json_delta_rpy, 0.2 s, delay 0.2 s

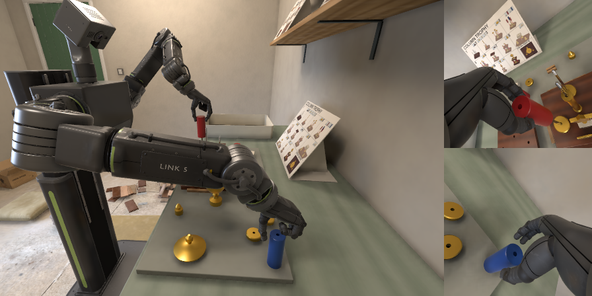R 666 -363 101, 0 0 -100, 97 25 0, 52, tips 13 9 105, 20 73 106, 5 74 105, -8 34 55, -18 33 49. L 439 78 247, -1 0 -100, -97 -26 1, 26, tips 13 -13 104, 20 -52 106, 6 -51 106, -9 -36 47, -18 -35 43. Base. Camera 567 -709 440, -6 93 -37, 100 6 0

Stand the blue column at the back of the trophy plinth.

{"right": {"position": {"x": 0.7, "y": 0.3, "z": -0.6}, "grip": 0.48, "thumb": {"thumb_x": 0.0, "thumb_y": 1.4, "thumb_z": 0.0}, "index": {"index_x": 0.0, "index_y": -1.8, "index_z": 0.0}, "middle": {"middle_x": 0.0, "middle_y": -3.2, "middle_z": 0.0}}, "left": {"position": {"x": 0.1, "y": -0.7, "z": -32.9}, "grip": 0.14, "middle": {"middle_x": -0.5, "middle_y": 1.1, "middle_z": -0.6}}}
